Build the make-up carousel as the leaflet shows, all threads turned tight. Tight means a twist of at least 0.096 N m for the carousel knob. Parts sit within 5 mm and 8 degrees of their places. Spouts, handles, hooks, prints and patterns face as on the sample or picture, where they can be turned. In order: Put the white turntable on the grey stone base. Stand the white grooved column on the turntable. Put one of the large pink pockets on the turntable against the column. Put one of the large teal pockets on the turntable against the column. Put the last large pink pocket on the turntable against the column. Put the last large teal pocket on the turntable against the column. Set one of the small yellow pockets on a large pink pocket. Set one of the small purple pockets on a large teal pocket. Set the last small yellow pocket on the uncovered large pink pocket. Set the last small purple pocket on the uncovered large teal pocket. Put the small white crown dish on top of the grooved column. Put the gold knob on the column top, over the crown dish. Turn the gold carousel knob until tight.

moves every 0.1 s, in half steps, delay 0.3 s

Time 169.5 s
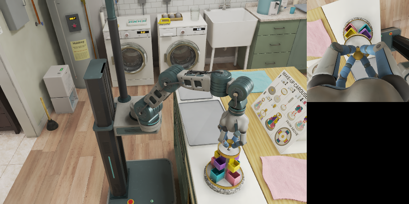C536 R571683423500600500446500584024t500480657i521500657m500523657r478500657e515629467

R500504500
R500506502
R500508502
R500508500
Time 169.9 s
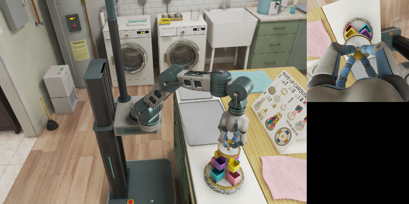C536 R571683423500600500446500584024t500480657i521500657m500523657r478500657e515629467

R500506500
R500506500
R500506502
R500506500e492504493
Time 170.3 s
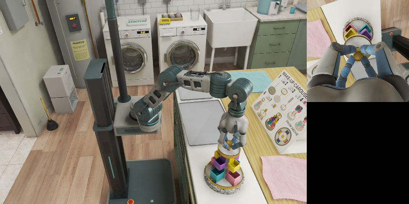C536 R571684423500600500446500584024t500480657i521500657m500523657r478500657e514629467

R500506500e491508489
R500508500e495506486
R500508500e495504492
Re498500496
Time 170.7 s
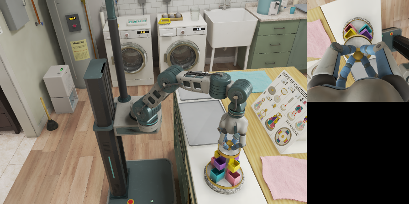C536 R571686424500600500446500584024t500480657i521500657m500523657r478500657e514630466

hold
R500502502
hold
hold
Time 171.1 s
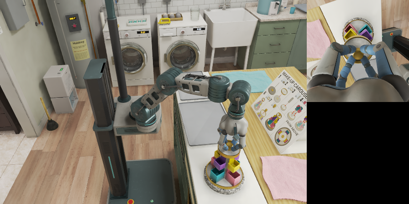C536 R571687423500600500446500584024t500480657i521500657m500523657r478500657e513631464

R500502502500516500500t500511495i483501491m500482491r517501491
R500502500500536500500i484501492r516501492
R500502500500566500500t500510495i485501492m500483492r515501492e498506502
R500502500500594500500t500510496i485501493m500484493r514501493e500510502
